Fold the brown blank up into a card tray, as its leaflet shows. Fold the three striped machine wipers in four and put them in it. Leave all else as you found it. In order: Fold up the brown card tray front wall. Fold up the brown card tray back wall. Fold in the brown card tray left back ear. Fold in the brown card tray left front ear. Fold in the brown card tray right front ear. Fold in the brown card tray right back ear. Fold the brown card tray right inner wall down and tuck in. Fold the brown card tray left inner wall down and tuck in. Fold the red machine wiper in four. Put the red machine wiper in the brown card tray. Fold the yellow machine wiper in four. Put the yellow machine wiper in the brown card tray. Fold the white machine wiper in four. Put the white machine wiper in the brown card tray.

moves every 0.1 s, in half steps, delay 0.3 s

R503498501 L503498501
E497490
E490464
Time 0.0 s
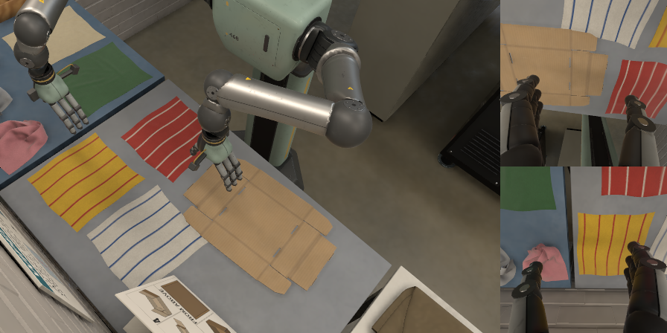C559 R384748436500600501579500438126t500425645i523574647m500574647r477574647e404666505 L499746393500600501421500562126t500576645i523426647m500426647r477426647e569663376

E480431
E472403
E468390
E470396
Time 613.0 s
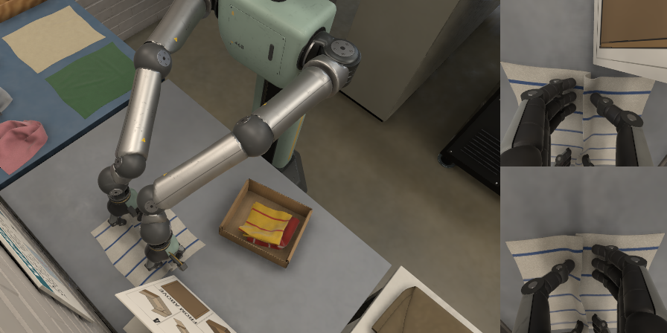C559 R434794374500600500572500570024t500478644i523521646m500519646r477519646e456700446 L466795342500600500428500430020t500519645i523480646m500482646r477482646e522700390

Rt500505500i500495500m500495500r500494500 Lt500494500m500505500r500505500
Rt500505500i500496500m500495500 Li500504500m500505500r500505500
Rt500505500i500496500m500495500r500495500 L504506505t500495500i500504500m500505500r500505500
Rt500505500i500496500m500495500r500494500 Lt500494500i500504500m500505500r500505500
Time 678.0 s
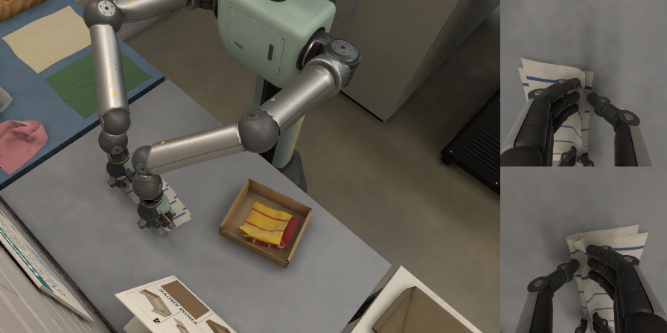C559 R429793404499600499578502562012t500485645i523513646m500514646r477513646e423686470 L457794371499600499422499437012t500515645i523486647m500486647r477486647e525691388

Rt500505500i500496500m500496500r500495500 Lt500496500i500505500m500505500r500506500
Ri500495500m500495500 Lt500496500i500506500
Rt500505500i500495500m500495500r500495500 Lt500496500i500506500m500505500r500506500
Rt500505500i500495500m500495500r500495500 Lt500496500i500506500m500505500r500506500
Rt500505500i500495500m500495500r500495500 Lt500496500i500506500m500505500r500506500
Rt500505500i500495500m500495500r500495500 Lt500495501i500506500m500505500r500506500
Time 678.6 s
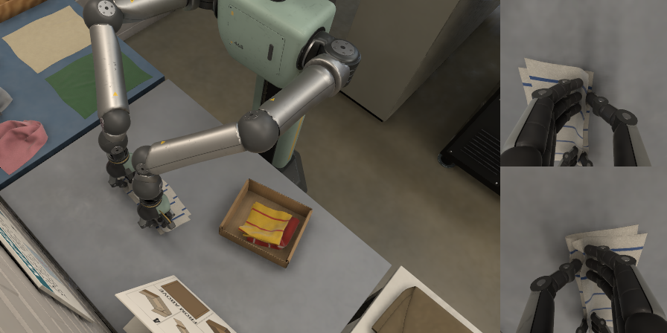C559 R428793404499600499578502562004t500489645i523510646m500510646r477509646e423686470 L457794371499600499422499437004t500512645i523491647m500490647r477491647e525691388

Rt500506500i500495500m500494500r500495500 Lt500495500i500505500m500507500
Rt500505499i500495500m500495499r500495500 Lt500493499m500508499r500504499
Rt500509496i500497499m500493497r500497499 Lt500494497i500503498m500506497r500504498
Rt500516492i500494497m500489495r500494497 Lt500487494i500506497m500510495r500507497
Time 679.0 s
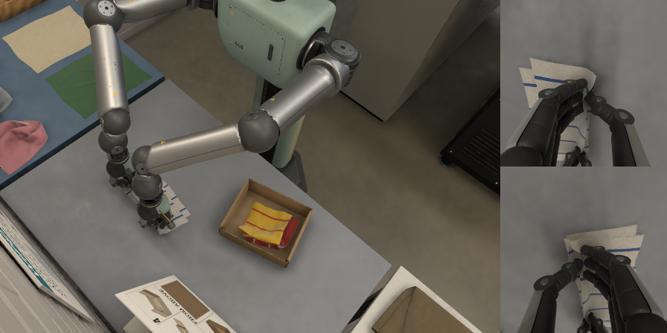C559 R429793403499600499578502562000t500491646i523504647m500508648r477504647e423686470 L457794371499600499422499437000t500510646i523497647m500492648r477497647e525691388

Rt500520490i500492496m500486494r500492496 Lt500481491i500508496m500513494r500509496
Lt500480490i500507497m500514494
Rt500519490
Lr500506497
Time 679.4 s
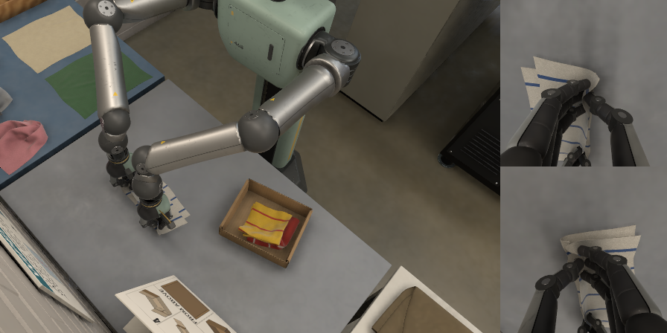C559 R429793403499600499578502562000t500492646i523500646m500509648r477500646e423686470 L457794371499600499422499437000t500509646i523501646m500492649r477500646e525691388

hold
hold
R501496502 L503494500
R501492502 L504492502
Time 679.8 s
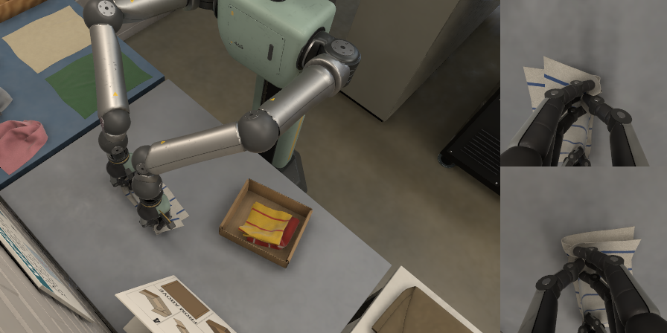C559 R429793403499600499578502562000t500493646i523494643m500510649r477498645e423686470 L457794371499600499422499437000t500507646i523507643m500491649r477502646e525691388

R501488502 L504488502
R501486502 L504486502
R501484502 L504484502
R502484503 L505484503
R502484503 L505484503
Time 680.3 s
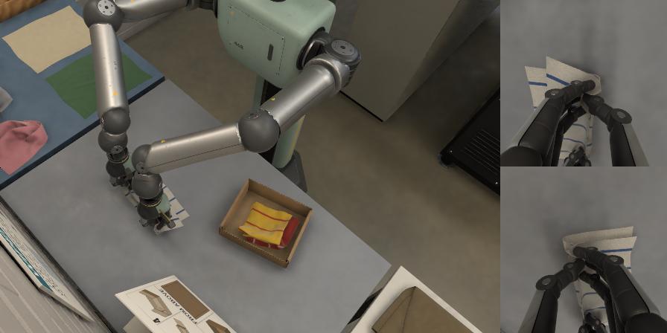C559 R429792403499600499578502562000t500493646i523494643m500510649r477498645e423686470 L457793371499600499422499437000t500507646i523507643m500491649r477502646e525691388

R501484502 L504484502
R500484500 L504484502
R501486502 L504484502
R501488502 L502488503
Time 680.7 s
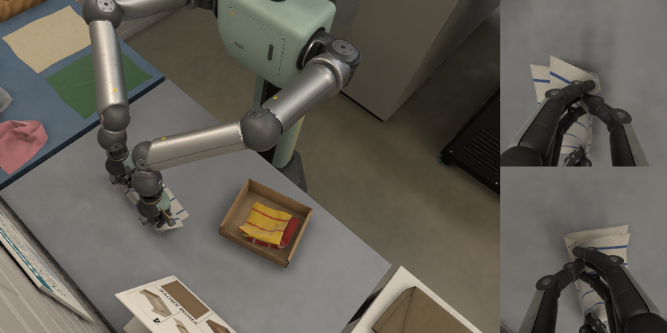C559 R429789403499600499578502562000t500493646i523494643m500510649r477498645e423684471 L457789371499600499422499437000t500507646i523507643m500491649r477502646e526689387

R501490502 L502490503
hold
hold
hold
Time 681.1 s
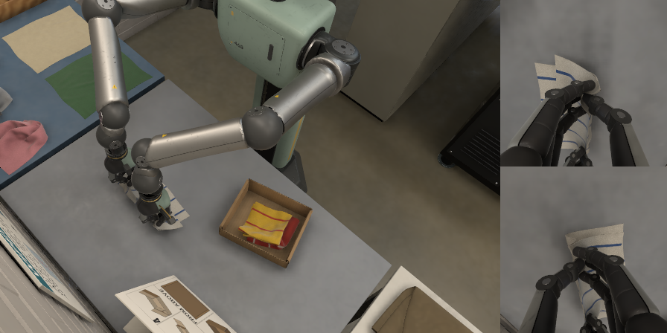C559 R429786403499600499578502562000t500493646i523494643m500510649r477498645e423682472 L457787372499600499422499437000t500507646i523508643m500491649r477502646e527687387

hold
R502498503 Li500496500r500496500
hold
Li500496500r500496500
Li500496500r500496500
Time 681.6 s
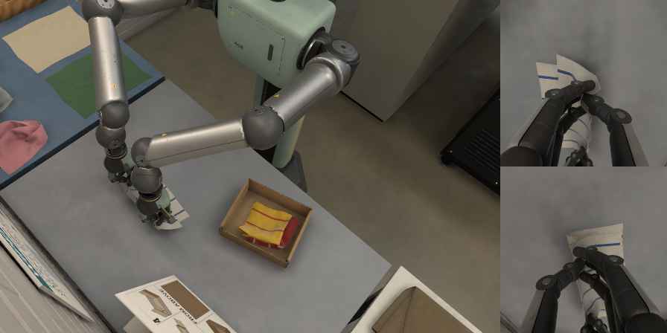C559 R429786403499600499578502562000t500493646i523494643m500510649r477498645e423682472 L457786372499600499422499437000t500507646i523508643m500491649r477502646e527686387

Lt500484491i500495501r500496500
Li500495501r500496500
Li500494501r500496499
Li500494502r500495500
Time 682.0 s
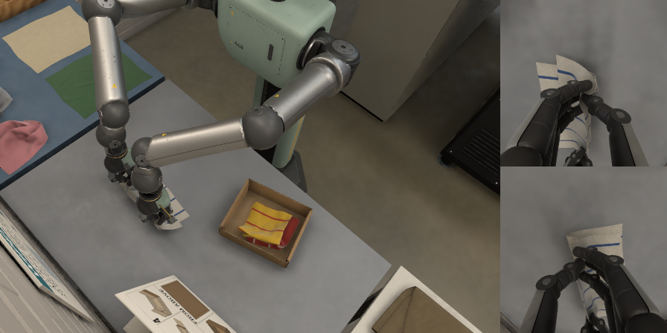C559 R429786403499600499578502562000t500493646i523494643m500510649r477497645e423682472 L457786372499600499422499437000t500506645i523503643m500490649r477496646e527686387

Li500493502r500495500
Li500493502r500495501
Li500493501
Li500494501
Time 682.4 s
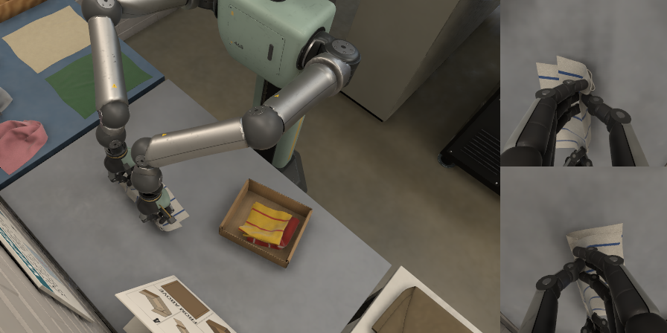C559 R429786403499600499578502562000t500493646i523494643m500510649r477497645e423682472 L457786372499600499422499437000t500505645i523496644m500490649r477491646e527686387

hold
hold
hold
Ri500504500r500504500
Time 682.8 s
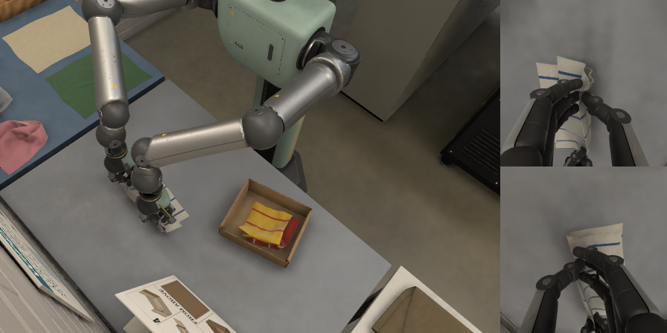C559 R429786403499600499578502562000t500493646i523494643m500510649r477497645e423682472 L457786372499600499422499437000t500505645i523489646m500489649r477487647e527686387

hold
Ri500504500r500504500
Ri500505501r500504500
Ri500506501r500505500
Ri500506502r500505501
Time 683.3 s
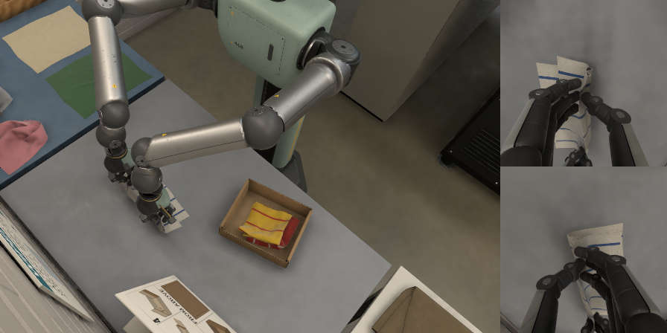C559 R429786403499600499578502562000t500494646i523497643m500511649r477500645e423682472 L457786372499600499422499437000t500505645i523488646m500489649r477487647e527686387

Ri500506502r500506501
Ri500507502r500506502
Ri500506502r500506502
Ri500506501r500505501
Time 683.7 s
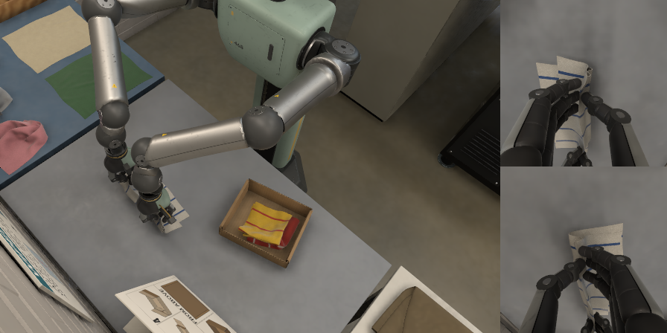C559 R429786403499600499578502562000t500494646i523502644m500511649r477505645e423682472 L457786372499600499422499437000t500505645i523488646m500489649r477487647e527686387

Ri500506501
hold
hold
hold
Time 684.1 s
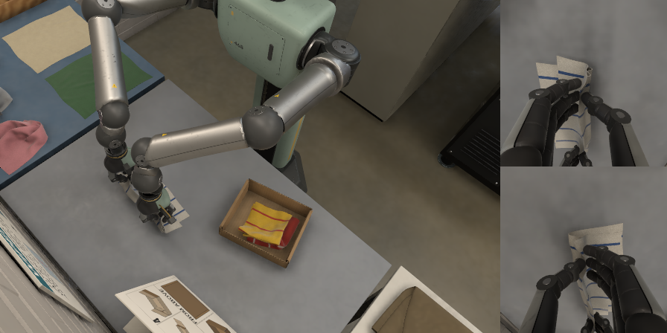C559 R429786403499600499578502562000t500494646i523509646m500511649r477511647e423682472 L457786372499600499422499437000t500505645i523488646m500489649r477487647e527686387

R503494500 L505494503
R504490502 L505490503
R505486503 L507486505
R507482505500498500500 L508484507
R507480505 L511482507500498500500
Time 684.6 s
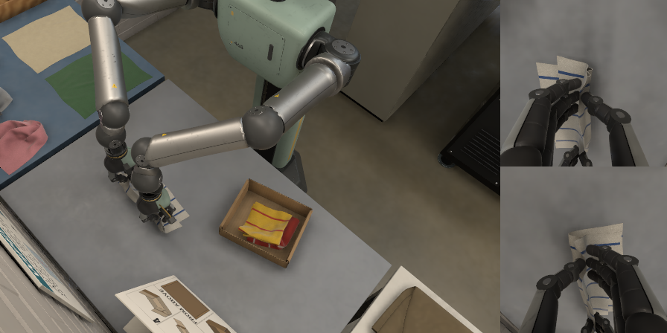C559 R429786403499600499578502562000t500494646i523513647m500511649r477512647e423682472 L457786372499600499422499437000t500505645i523488646m500489649r477487647e527686387

R508478507 L512480509
R509476508502498499500e506486498 L511478511
R512476509e507482499 L513478513502500499500
R512478509 L516478513502498499500
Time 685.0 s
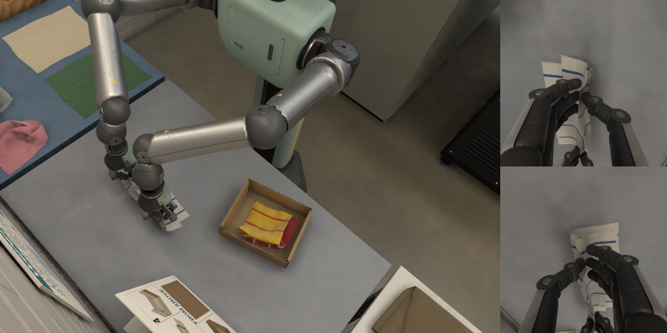C559 R430782404499600499578502563000t500494646i523513647m500511649r477512647e423680473 L459783373499600499423499437000t500505645i523488646m500489649r477487647e529684386

R513478510 L517480512
R514478512502498499500 L518482514500498500500
R516480513502496499500 L520484515
R517484515500496500500 L520484515500496500500
